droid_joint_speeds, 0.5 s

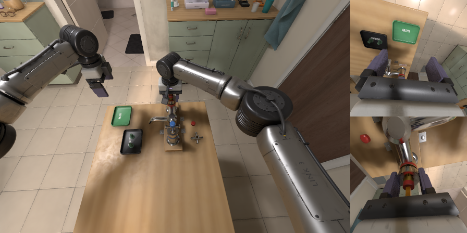R joints 91 4 -97 52 95 -85 -130, 658 -12 111, 0 0 -100, 5 100 0, 44. L joints 94 32 -85 67 90 -98 -55, 656 248 208, 0 0 -100, 100 1 0, 90. Torso joints 305. Base. Camera 231 -4 592, 56 -4 -83, -6 -100 0

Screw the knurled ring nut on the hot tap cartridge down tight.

[0.00, -0.01, 0.00, -0.01, 0.00, 0.00, 1.26, 0.64, 0.00, 0.00, 0.00, 0.00, 0.00, 0.00, 0.00, 0.05, 0.001, 0.000, 0.000, 0.000]
